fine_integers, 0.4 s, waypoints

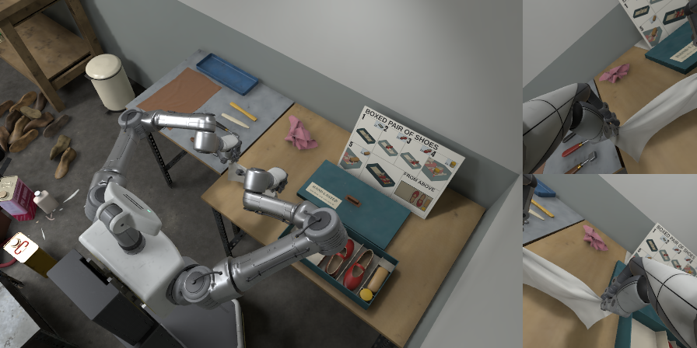R 579 -107 141, 0 0 -100, 100 -5 0, 0, tips 17 40 135, 24 53 135, 6 53 136, -11 52 132. L 590 108 143, 1 0 -100, -100 4 -1, 0, tips 17 -41 135, 26 -52 135, 5 -52 134, -11 -52 132. Base. Camera -52 -624 1493, 40 37 -84, 62 -78 -4
57853,-10673,14139,-22748,-21637,-31,0,1670,4008,13543,2382,5337,13540,627,5327,13587,-1099,5157,13155,59016,10811,14302,-21695,22643,-69,0,1690,-4098,13486,2600,-5231,13516,530,-5175,13428,-1110,-5172,13157,0,0,0

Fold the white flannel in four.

63607,-10950,11732,-22248,-21147,975,0,2168,7600,11846,2048,3532,12749,561,4330,13032,-1100,5231,13155,64716,10577,11870,-22134,23118,1017,0,2143,-7485,11927,2009,-3546,12729,550,-4524,13091,-1112,-5246,13156,-2,2,4
